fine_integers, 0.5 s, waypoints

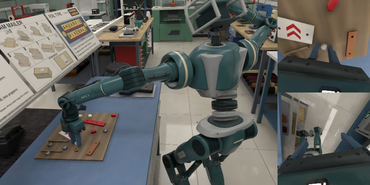R 312 -310 321, 0 0 -100, 0 -100 0, 110. L 89 716 24, -1 0 -100, -90 -44 1, 30. Base. Camera -787 800 646, 82 -38 -43, -44 -90 -5
31195,-31021,32138,-31391,11,-4,11000,8855,71571,2430,26612,-16570,-116,2987,0,0,0

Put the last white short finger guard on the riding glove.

31199,-30965,32188,-31394,15,-5,11000,8875,71568,2380,26760,-16417,-138,1075,-61,5,4
